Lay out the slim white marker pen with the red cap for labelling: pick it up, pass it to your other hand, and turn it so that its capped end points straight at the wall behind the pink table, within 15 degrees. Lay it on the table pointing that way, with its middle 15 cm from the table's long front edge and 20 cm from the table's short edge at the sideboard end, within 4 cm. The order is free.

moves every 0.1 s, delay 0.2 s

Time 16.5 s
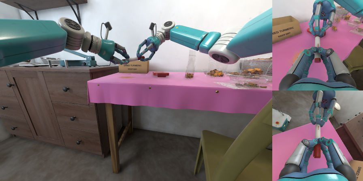C518 R503492382427561470475517595009t500495623i506500622m500518623r481500622e582487344 L488495369574530560561432458013t500507625i506500625m500481624r481500623e432496268

Rm502483491r514502493 Lt500487492i480500486m500519490r519500491
Rm502483491r514502493 Lt500483488i473500479m500526484r526500485
Rt500506496i491500495m501491496r508501497
R500497498t500501500i499500500m500499500r501500500 Lr524500486
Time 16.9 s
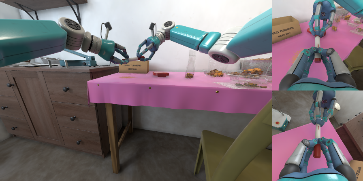C518 R503492382427561470475517595009t500495623i506500622m500518623r481500622e582487344 L488495369574530560561432458009t500506622i505500623m500483623r483500622e432496268

R500496498t500499500i501500500m500501500r499500500 Lt500485490m500524485
R500496497t500498500i502500500m500502500r498500500
R499496497t500497499i503500499m500503499r497500499
R499496497t500488500i511500500m500508500r492500500
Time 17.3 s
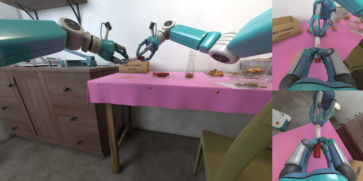C518 R503491381427561470475517595014t500493623i509500624m500520623r478500623e582487344 L487495369574530560561432458009t500505622i505500623m500483622r483500622e432496268

R502492498t500484500i518500500m500515500r482500500
R509486501t500483500m500511500r483500500
R515479504499502500500i511500500m500505500r491500500 Lm500524486
R519474504498505499500m500498500r501500500
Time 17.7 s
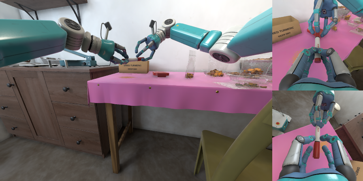C518 R504488381427561470475517595041t500478623i523500623m500532623r464500623e583485344 L487495369574530560561432458008t500505622i505500623m500483622r483500622e432496268

R516477503498505498500m500495500r506500500 Le496497500
R508487501m500496500r507500500
Rr507500500 Le493495500
R501499499499502500500r506500500 L500500500500499500500
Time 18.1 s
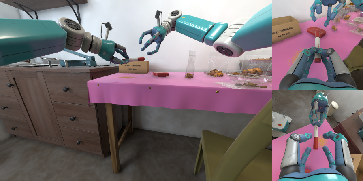C518 R510480383426562472481520596043t500472623i528500623m500529623r466500623e585480344 L488495369574530560561432458008t500505622i505500623m500483622r483500622e431495268

R502496496497508498500 L500500500499495501500
R504493493495513497500 L500502500498491501500e489503497
R505491493494515497500 L500504500498486502500
R505492493493516496500 L500506501498484502500
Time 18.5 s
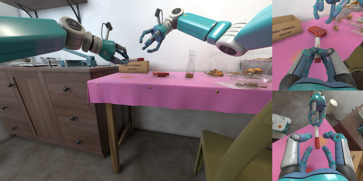C518 R511479381425562478491524597042t500472623i528500623m500528623r472500623e589480342 L487496369570532565564432464008t500505622i505500623m500483622r483500622e428495267

R505492493493516496500 L501506501498483501500
R505492493493515496500 L501506501498482501500
R505492494493515497500 L502505502498482502500
R505492494494516497500 L502507503498483501500
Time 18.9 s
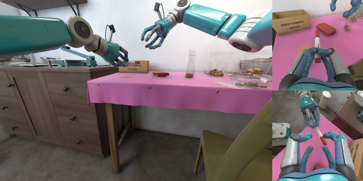C518 R513476379425565488515534593042t500472623i528500623m500528623r472500623e596476339 L487499370550536579573434483008t500505622i505500623m500483622r483500622e425496266

R505492493494516496500 L501515506498484501500
R505491493493515496500 L501523508498487501500
R505492494493515496500 L502525509e514504500
R505492494494515496500 L502520507e506498501
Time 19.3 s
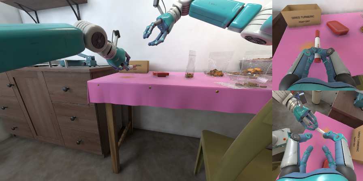C518 R515473377427568499538541583042t500472623i528500623m500528623r472500623e601471336 L487506373531539587576435502008t500505622i505500623m500483622r483500622e432500267

R504491493494516496500 L500510503e502497501
R504492494494515497500 Lr524500485
R504493495495511498500
R503495496496508498500
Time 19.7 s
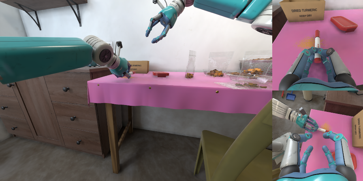C518 R517470375432573509558546567042t500472623i528500623m500528623r472500623e605466333 L487512375530539587576435503008t500505622i505500623m500483622r483500622e434500267

hold
hold
hold
L501499500
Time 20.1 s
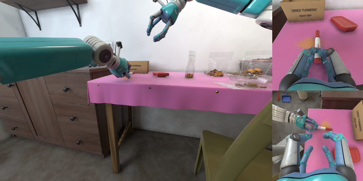C518 R518469374434574511563547561042t500472623i528500623m500528623r472500623e605464332 L487513375530539587576435504008t500505622i505500623m500483622r483500622e434500267

L501501500
L501503499
L500504499e498500500
L500504499e498500500
L500504500e500501500
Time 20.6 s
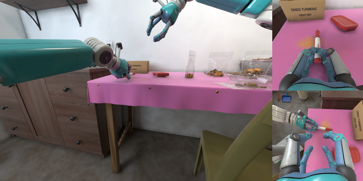C518 R518469374434574511563547561042t500472623i528500623m500528623r472500623e605464332 L487514375530539587576435504008t500505622i505500623m500483622r483500622e434500267

L500505499
L501504499
L501504499
L500498499
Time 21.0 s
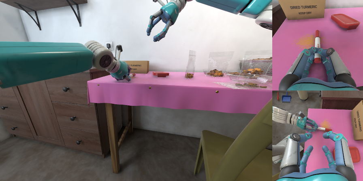C518 R518469374434574511563547561042t500472623i528500623m500528623r472500623e605464332 L487516375530539587576435503009t500505622i505500623m500483622r483500622e434500267

hold
hold
hold
hold
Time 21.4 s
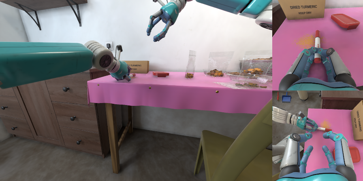C518 R518469374434574511563547561042t500472623i528500623m500528623r472500623e605464332 L487516375530539587576435504009t500505622i505500623m500483622r483500622e434500267

hold
L501498500t500490494i482500488m500516492r516500492
L501496501t500498499i495500498m500504499r504500499
L501495501t500501500i501500500m500499500r499500500
L501495500t500502500i502500500m500498500r498500500e499494502
L501495500t500503499i503500499m500497499r497500499e498492502
L501494500t500506499i506500499m500496499r496500499e498493502
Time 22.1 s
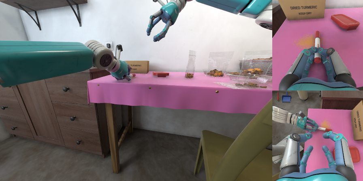C518 R518469374434574511563547561042t500472623i528500623m500528623r472500623e605464332 L487515376530539587576435504013t500507623i507500624m500481623r481500623e434499267

L500489498t500516500i518500499m500486499r485500499e497498501
L498482494t500516501m500487501r487500501e495503499
L496474489499500501500i513500500m500492501r492500501e493505498
L495468484497500502500m500500501r500500501e493504497
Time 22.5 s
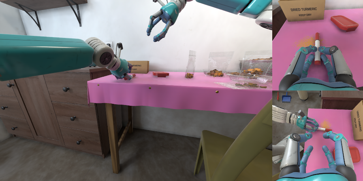C518 R518469374434574511563547561042t500472623i528500623m500528623r472500623e605464332 L487512375530539587576435503032t500519622i517500623m500473622r472500622e433498267

L492468476492499503500m500504500r504500500e495505497
L489470469488499504500m500505500r506500500e498505498
L488473465485500505500r504500500e498499500
L488475465485500505500
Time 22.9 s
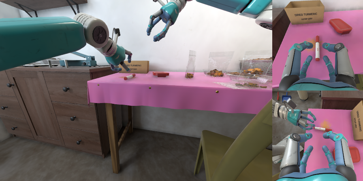C518 R518469374434574511563547561042t500472623i528500623m500528623r472500623e605464332 L484500367528547584578438509042t500526623i526500623m500470623r470500623e430500266

L490479471488500505500
L493485479491500504500
L497492489494500502500
hold
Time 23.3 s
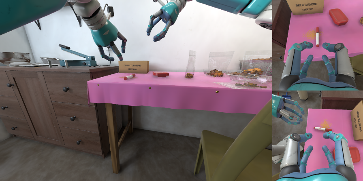C518 R518469374434574511563547561042t500472623i528500623m500528623r472500623e605464332 L480491353524564573582446520040t500526623i526500623m500473623r473500623e428495267

hold
hold
hold
hold
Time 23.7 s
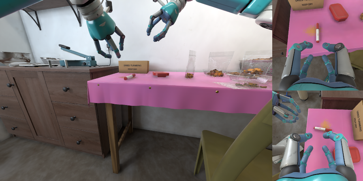C518 R518469374434574511563547561042t500472623i528500623m500528623r472500623e605464332 L479490352524567570582448522040t500526623i526500623m500473623r473500623e428494268

hold
L501499500
hold
hold
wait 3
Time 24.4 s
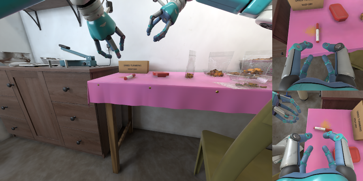C518 R518469374434574511563547561042t500472623i528500623m500528623r472500623e605464332 L479490352524567570582448522040t500526623i526500623m500473623r473500623e428494268

hold
hold
hold
hold
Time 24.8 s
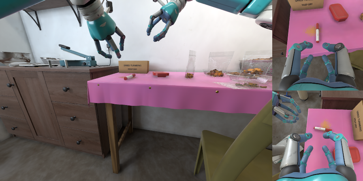C518 R518469374434574511563547561042t500472623i528500623m500528623r472500623e605464332 L479490352524567570582448522040t500526623i526500623m500473623r473500623e428494268

hold
hold
hold
hold
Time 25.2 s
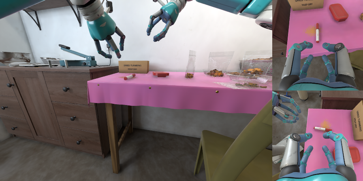C518 R518469374434574511563547561042t500472623i528500623m500528623r472500623e605464332 L479490352524567570582448522040t500526623i526500623m500473623r473500623e428494268

done
